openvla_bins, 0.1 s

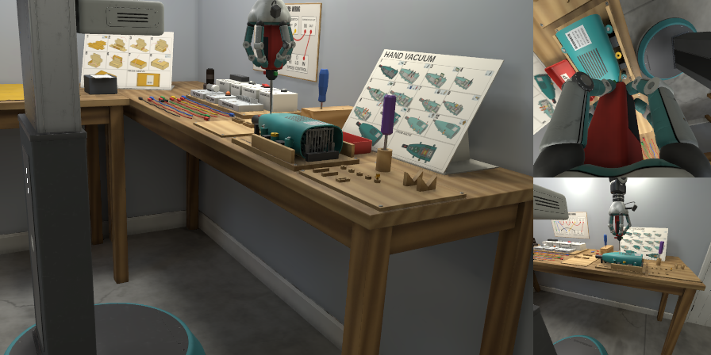R 6 -286 1365, -1 96 27, -69 -20 69, 37, tips 0 -29 145, 21 -8 145, 14 21 145, -17 20 145, -30 -10 145. Base. Camera 1179, 4 -96 -27

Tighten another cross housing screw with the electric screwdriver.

125 130 135 128 133 130 37 128 127 128 128 128 128 128 128 128 128 128 128 128 128 128 128 128 128
